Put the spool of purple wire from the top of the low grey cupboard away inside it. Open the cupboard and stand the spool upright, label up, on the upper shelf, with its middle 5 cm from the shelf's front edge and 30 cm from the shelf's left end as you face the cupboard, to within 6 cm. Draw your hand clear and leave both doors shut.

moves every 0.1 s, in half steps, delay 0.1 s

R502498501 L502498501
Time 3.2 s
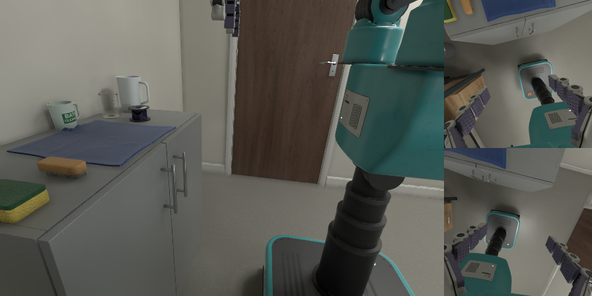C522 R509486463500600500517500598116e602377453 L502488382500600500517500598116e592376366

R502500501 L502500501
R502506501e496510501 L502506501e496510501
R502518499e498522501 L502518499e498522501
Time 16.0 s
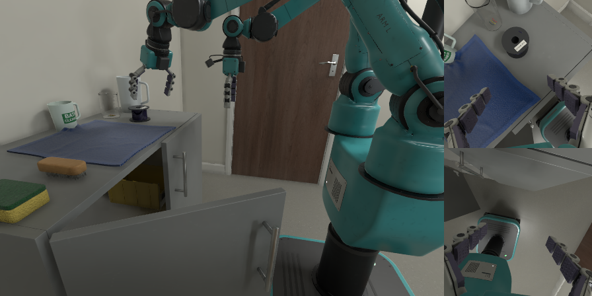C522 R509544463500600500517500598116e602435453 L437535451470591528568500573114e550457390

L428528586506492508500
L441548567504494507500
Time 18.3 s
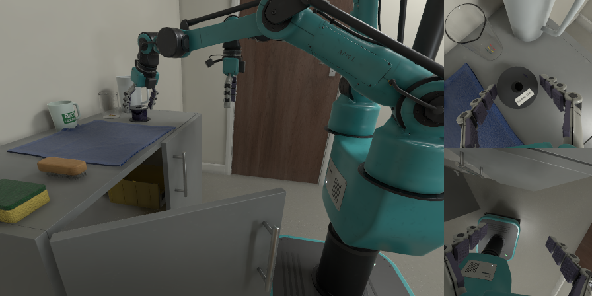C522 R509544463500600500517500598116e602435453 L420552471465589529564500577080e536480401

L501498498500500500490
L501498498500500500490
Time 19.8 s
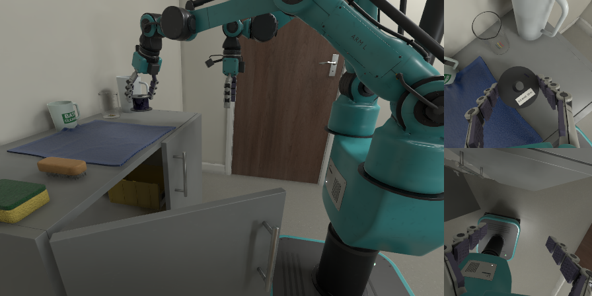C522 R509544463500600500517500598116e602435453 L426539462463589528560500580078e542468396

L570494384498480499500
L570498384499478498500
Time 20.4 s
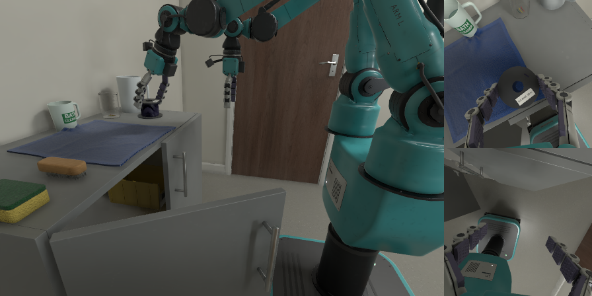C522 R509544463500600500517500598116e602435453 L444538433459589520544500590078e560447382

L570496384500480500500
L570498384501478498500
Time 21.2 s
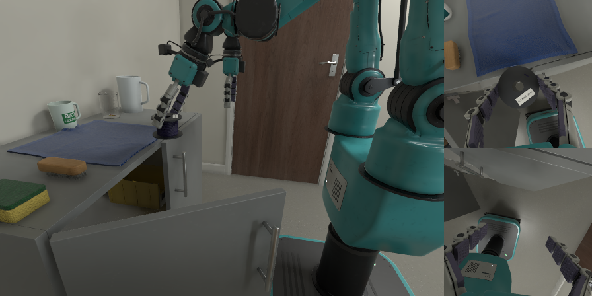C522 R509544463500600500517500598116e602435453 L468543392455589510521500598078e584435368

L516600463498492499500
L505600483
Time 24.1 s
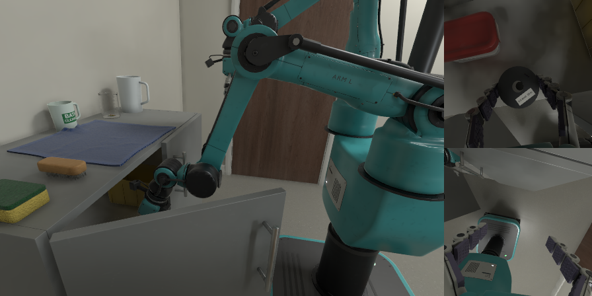C522 R509544463500600500517500598116e602435453 L437637393455589508517500599078e519503379

hold
L500504500
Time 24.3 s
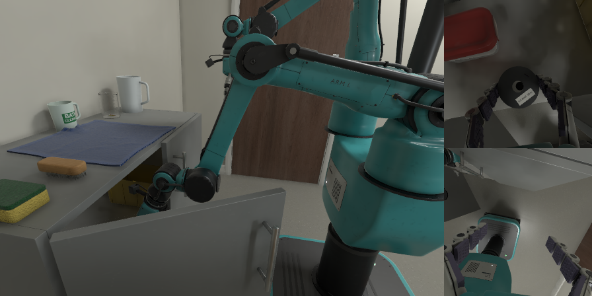C522 R509544463500600500517500598116e602435453 L437639393455589508517500598078e519505379

hold
hold
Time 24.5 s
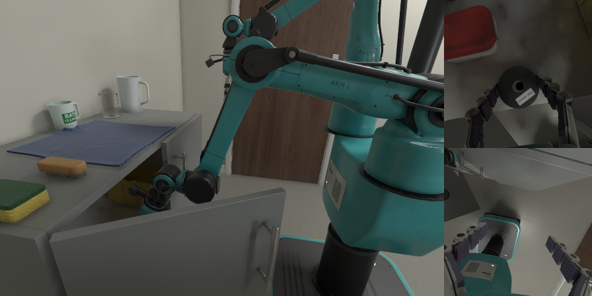C522 R509544463500600500517500598116e602435453 L437639393455589508517500598078e519506379

L502500501500500500520
hold
hold
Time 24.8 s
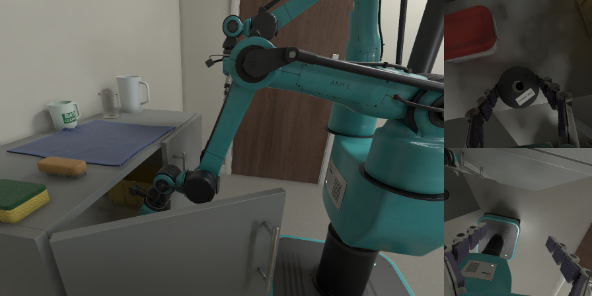C522 R509544463500600500517500598116e602435453 L437640393455589508517500598080e519506379

hold
hold
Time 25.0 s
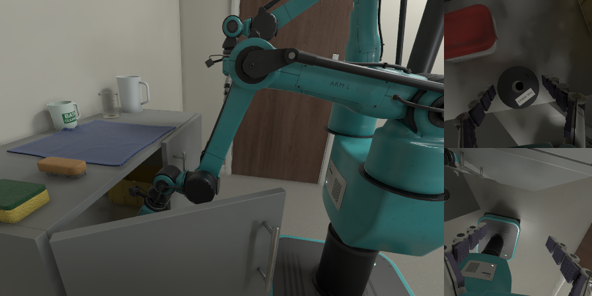C522 R509544463500600500517500598116e602435453 L437640393455589508517500598099e519506379

hold
L504490499
L509478498
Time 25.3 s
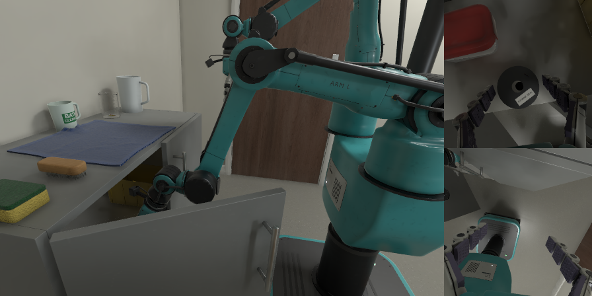C522 R509544463500600500517500598116e602435453 L437640393455589508517500598098e519506379

L519456497
L533430494
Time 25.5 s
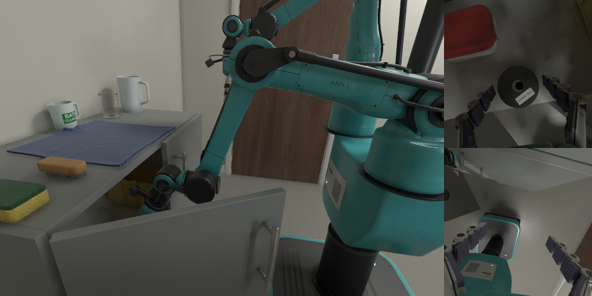C522 R509544463500600500517500598116e602435453 L437639393455589508517500598098e519505379

L549408488501500498484
L563394479
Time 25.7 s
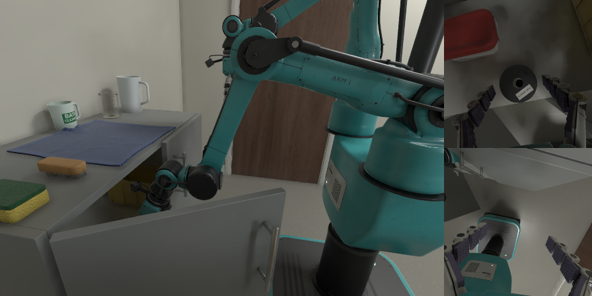C522 R509544463500600500517500598116e602435453 L439634393455589508517500598098e520500379

L574388472501500496468
L580386469499500496500
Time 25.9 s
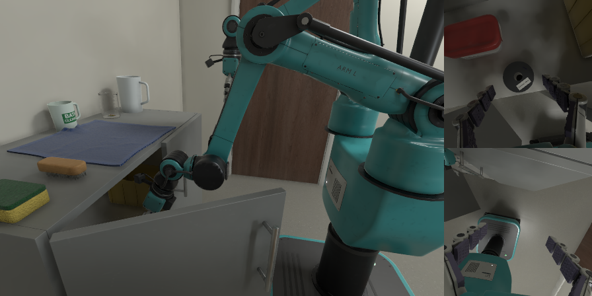C522 R509544463500600500517500598116e602435453 L444626391456589508517500598098e523490378

L581386467499502496470
L579384467
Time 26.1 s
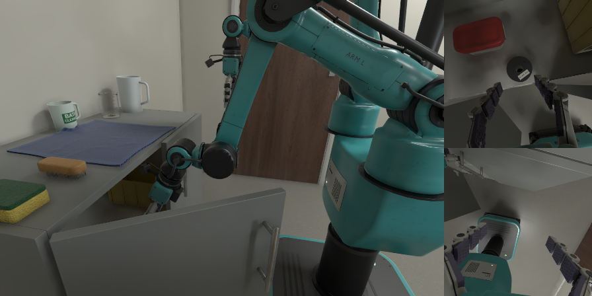C522 R509544463500600500517500598116e602435453 L451616389457590508517500599065e527480376

L573380465499506496495
L567376466499508496500
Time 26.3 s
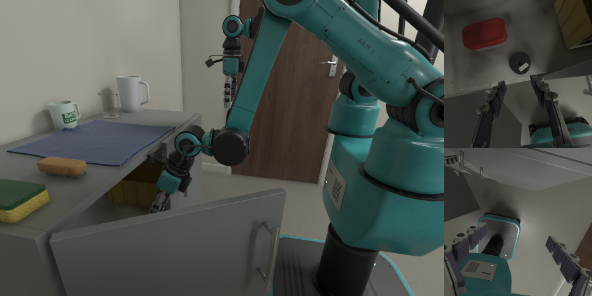C522 R509544463500600500517500598116e602435453 L458607386458590508518500598054e533470374

L559374466498514493500
L552370466498516493500
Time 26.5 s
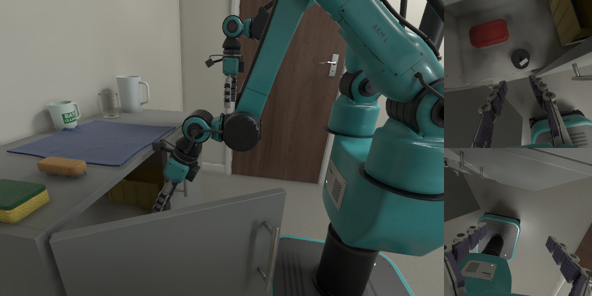C522 R509544463500600500517500598116e602435453 L465594382460591509521500598050e546456370

L546372467498518493500
L543378470498516493500
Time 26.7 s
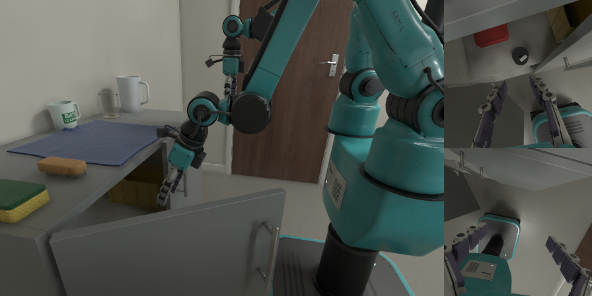C522 R509544463500600500517500598116e602435453 L468586380462592510524500597050e551452369

L534398474499514496500
L525424482499512498500
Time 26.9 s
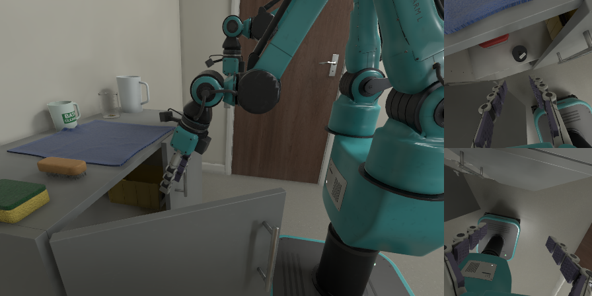C522 R509544463500600500517500598116e602435453 L473573377465593511530500595050e565442366

L514452487
hold
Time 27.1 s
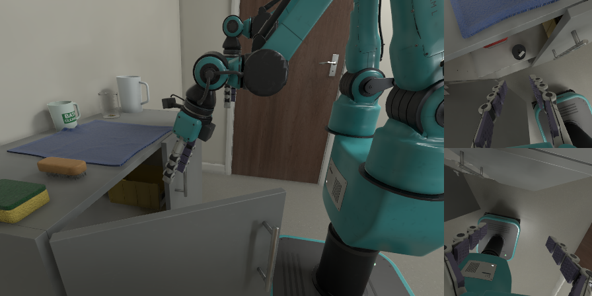C522 R509544463500600500517500598116e602435453 L475568376466593512533500595050e569441365

hold
L500496500500500500500
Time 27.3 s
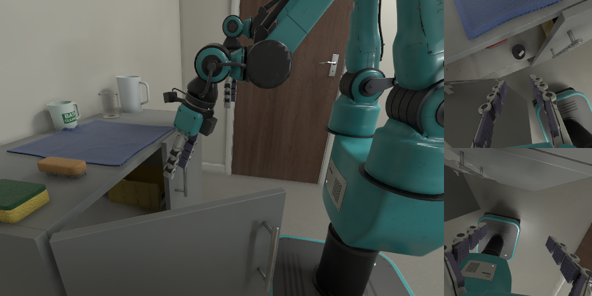C522 R509544463500600500517500598116e602435453 L476565375466593512534500594050e571440365

L502496501
hold
L507492498500502500500
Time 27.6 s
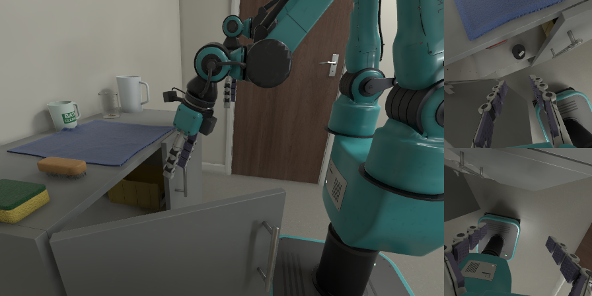C522 R509544463500600500517500598116e602435453 L475565375466593512534500594050e571440365

L515488491499506498500
L531476477499514496500
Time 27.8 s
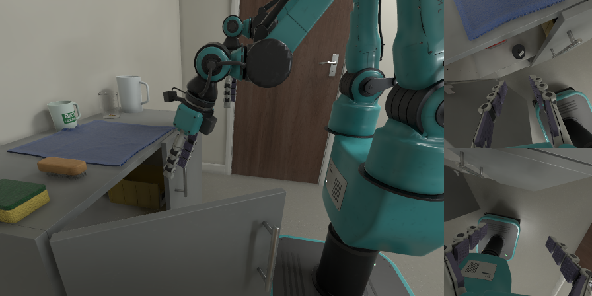C522 R509544463500600500517500598116e602435453 L476565375466593512535500594050e572439365

L551462464498522493500
L571450448496530493500
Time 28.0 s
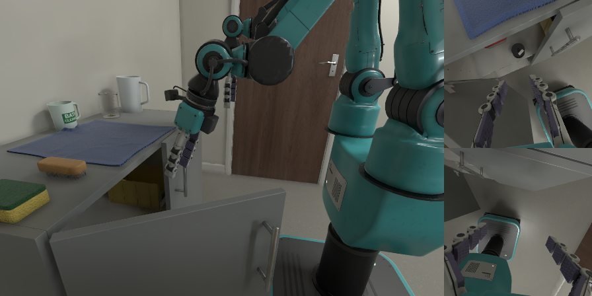C522 R509544463500600500517500598116e602435453 L477564374468594513537500593050e574439364

L587442438494538490500
L594446432492542490500
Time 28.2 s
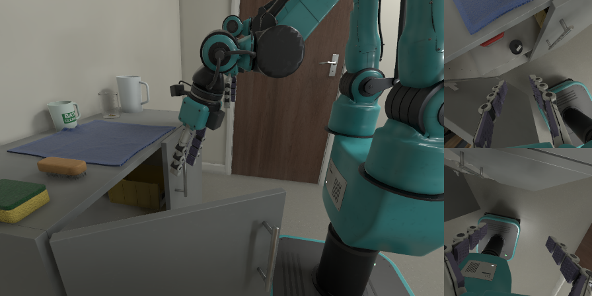C522 R509544463500600500517500598116e602435453 L484559368472595515547500588050e584436362

L598454426490544489500
L600466427490544489500
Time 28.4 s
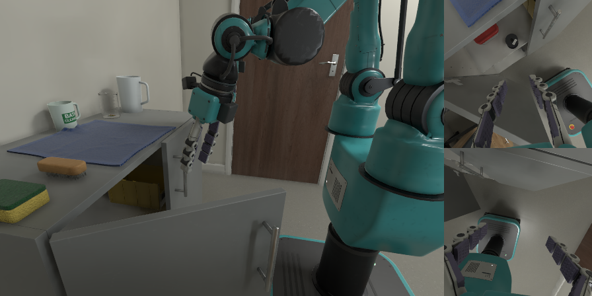C522 R509544463500600500517500598116e602435453 L491555364476596516555500583050e588435362

L600478425490546489500
L600488427488546489500
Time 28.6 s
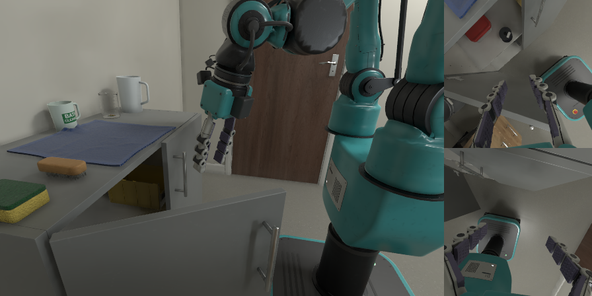C522 R509544463500600500517500598116e602435453 L499552358481597516566500575050e595434362

L600494425488546491500
L600502427486544490500
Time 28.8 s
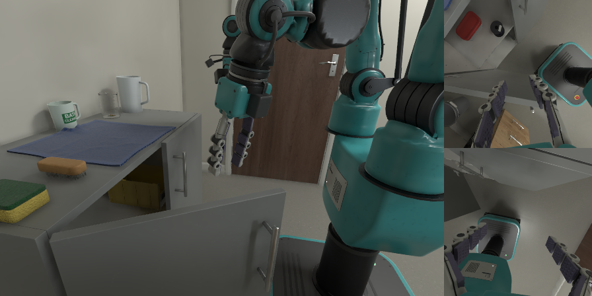C522 R509544463500600500517500598116e602435453 L507551351486598516575500566050e600433363

L597512428487542493500
L585534437487538493500
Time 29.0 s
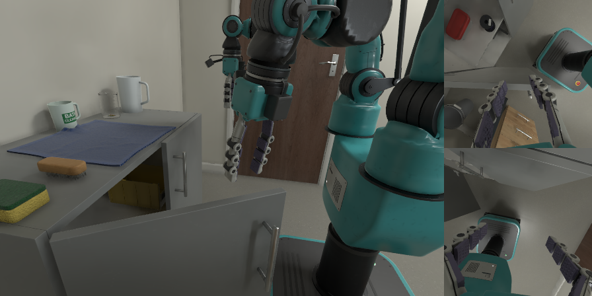C522 R509544463500600500517500598116e602435453 L516551345490598515583500555050e604433364

L565562451491530496500
L539584469493518496500
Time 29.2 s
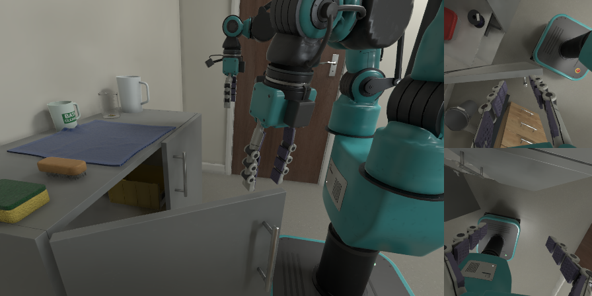C522 R509544463500600500517500598116e602435453 L524553339493599513589500545050e606433365

L519596484
L508596494
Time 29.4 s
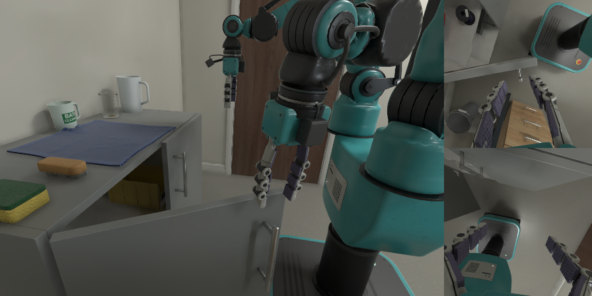C522 R509544463500600500517500598116e602435453 L528560336495599511592501539050e601433362

L505594497
L504582499
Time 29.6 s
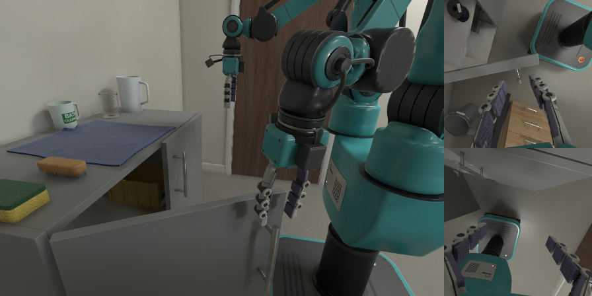C522 R509544463500600500517500598116e602435453 L528569336495599510593500538050e592434358

L502562501
L502538501
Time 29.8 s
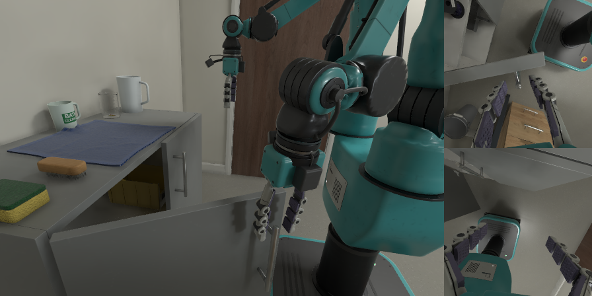C522 R509544463500600500517500598116e602435453 L528577335495599510593500538050e582437353

hold
hold
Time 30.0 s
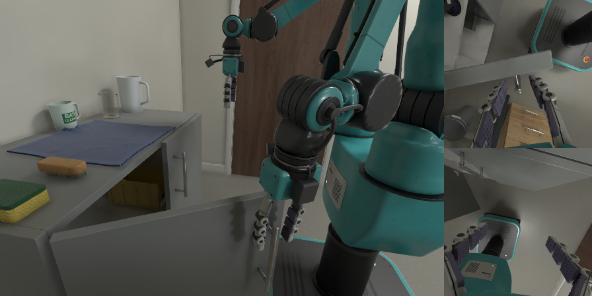C522 R509544463500600500517500598116e602435453 L528581335496599510593500538050e576439350

hold
L502496501500502500460
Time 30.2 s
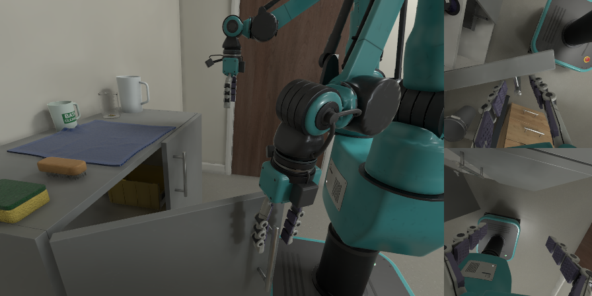C522 R509544463500600500517500598116e602435453 L529582335496599510593500538050e575439350

L502498501500502500460
L502498501500500500460
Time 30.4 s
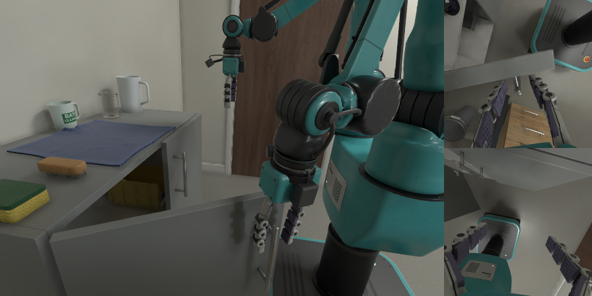C522 R509544463500600500517500598116e602435453 L529582335496599510593500537045e575439350

L502498501500500500460
L502496501500500500475
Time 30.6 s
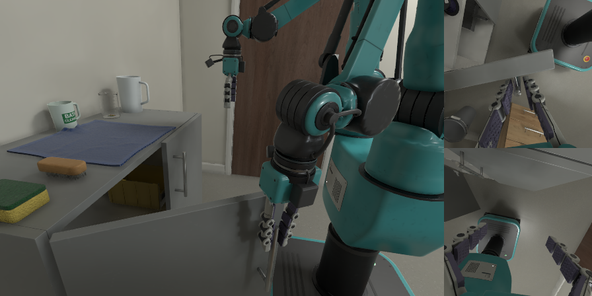C522 R509544463500600500517500598116e602435453 L529582335496599510593500537013e575440350

hold
hold
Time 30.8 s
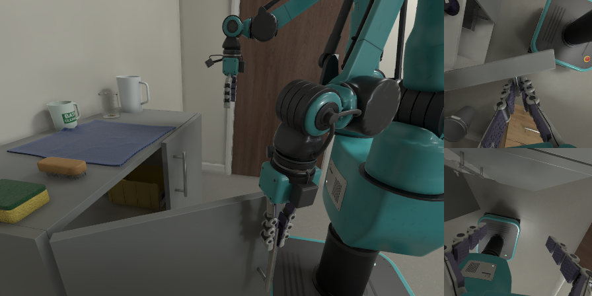C522 R509544463500600500517500598116e602435453 L528582335496599510593500537011e575440350

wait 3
L499496512500496500500
L495496528500492500500
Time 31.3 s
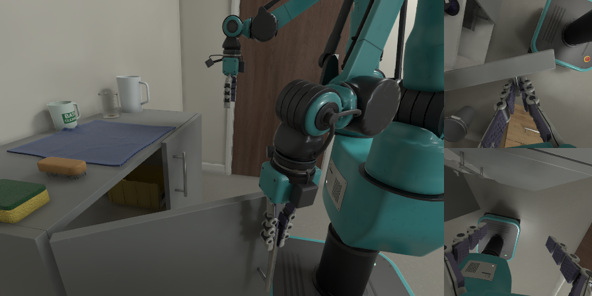C522 R509544463500600500517500598116e602435453 L528582335496599510593500537011e575440350

L483496556500482500500
L473496580500474500500
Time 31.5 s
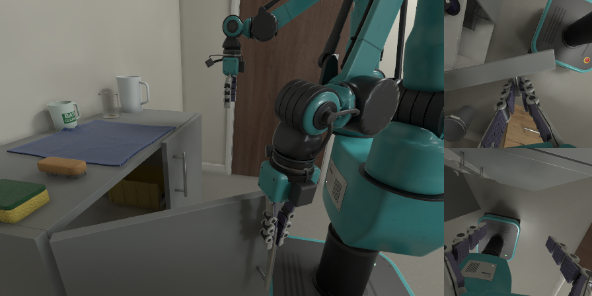C522 R509544463500600500517500598116e602435453 L528582337496599510592500539011e574439350

L459496601500466500500
L448496611502462501500
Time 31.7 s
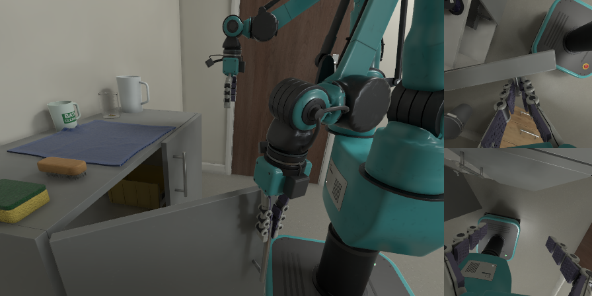C522 R509544463500600500517500598116e602435453 L526582343495599509589500546011e574439353

L437496614502460501500
L429496612502458501500
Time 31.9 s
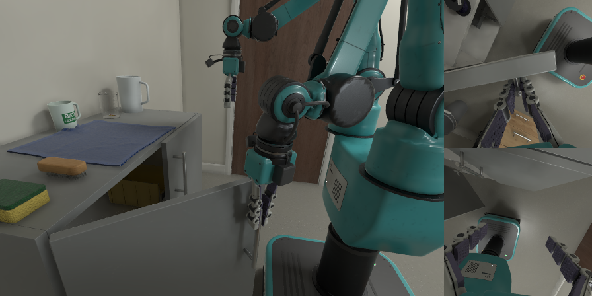C522 R509544463500600500517500598116e602435453 L522582352495600508583500556011e572439357

L422496608501458502500
L415496604501458502500
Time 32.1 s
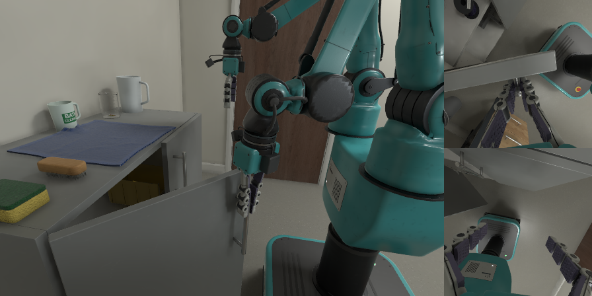C522 R509544463500600500517500598116e602435453 L515582364494600507573500568011e569441363

L408496598501458502500
L401496592501458502500
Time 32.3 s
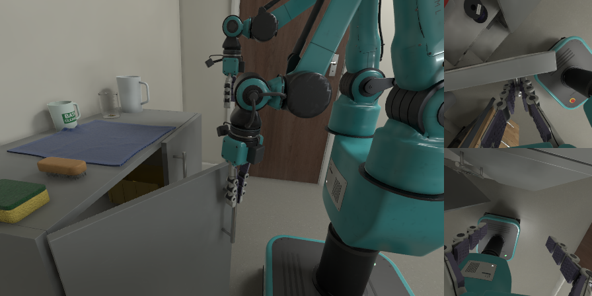C522 R509544463500600500517500598116e602435453 L507582372492600506564500577011e566442367

L395496584501458502500
L391496577501460502500
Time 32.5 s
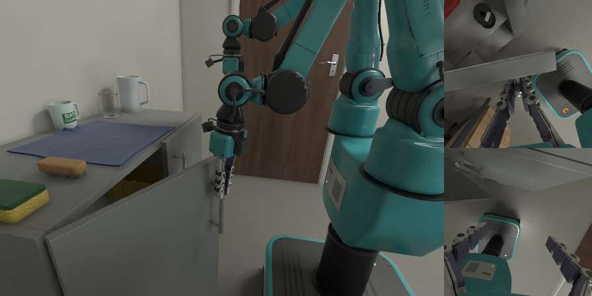C522 R509544463500600500517500598116e602435453 L499582380492600505553500585011e562444370

L387494570502460501500
L387494561502460501500
